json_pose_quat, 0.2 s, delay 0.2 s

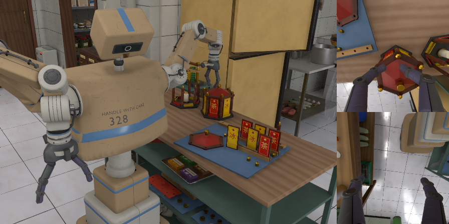R 289 -372 243, 0 0 -100, 0 100 0, 126, tips 0 -74 146, 0 74 147. L -127 738 210, 0 0 -100, -99 14 0, 30, tips 0 24 146, 0 -23 146. Base. Camera 1044 -688 790, -68 63 -38, 68 74 1
{"right": {"position": [0.289, -0.372, 0.243], "rotation": [0.000, 0.000, -1.000, 0.001], "gripper": 0.126, "thumb": [0.000, -0.074, 0.146], "index": [0.000, 0.074, 0.147]}, "left": {"position": [-0.127, 0.738, 0.210], "rotation": [0.000, 0.654, -0.756, 0.000], "gripper": 0.030, "thumb": [0.000, 0.024, 0.146], "index": [0.000, -0.023, 0.146]}, "base": [0.000, 0.000, 0.000]}

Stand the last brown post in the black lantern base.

{"right": {"rotation": [0.000, 0.000, -1.000, 0.000]}, "left": {"position": [-0.028, 0.726, 0.207], "rotation": [-0.002, 0.646, -0.763, 0.003], "gripper": 0.029}}
